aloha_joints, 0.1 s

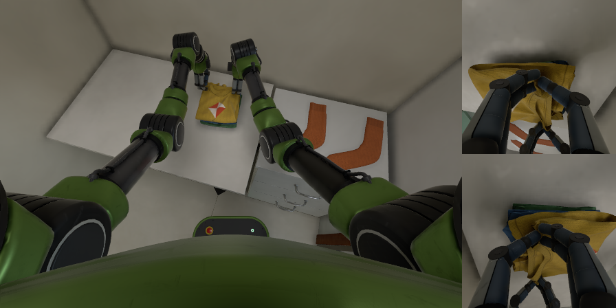R joints -17 41 60 -6 -68 -160, 721 -23 870, -12 9 -99, -99 2 12, 0, tips 0 -6 142, 12 8 145, -12 8 145. L joints -6 45 53 12 -68 167, 744 119 870, -16 -4 -99, 93 -33 -14, 0, tips 0 6 143, 12 -6 145, -12 -8 145. Torso joints 590. Base. Camera 95 0 1572, 40 0 -92, 0 -100 0
[-0.109, 0.779, 0.933, 0.208, -1.185, 2.921, 0.00, 0.000, 0.006, 0.143, 0.012, -0.006, 0.145, -0.012, -0.008, 0.145, -0.291, 0.719, 1.041, -0.108, -1.179, -2.785, 0.00, 0.000, -0.006, 0.142, 0.012, 0.008, 0.145, -0.012, 0.008, 0.145, 0.590, 0.000, 0.000, 0.000]

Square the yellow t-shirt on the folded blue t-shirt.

[-0.105, 0.800, 0.888, 0.227, -1.142, 2.907, 0.00, 0.000, -0.003, 0.138, 0.012, 0.002, 0.141, -0.012, 0.002, 0.141, -0.283, 0.738, 1.000, -0.108, -1.142, -2.780, 0.00, 0.000, 0.003, 0.138, 0.012, 0.000, 0.142, -0.012, -0.001, 0.142, 0.590, 0.000, 0.000, 0.000]
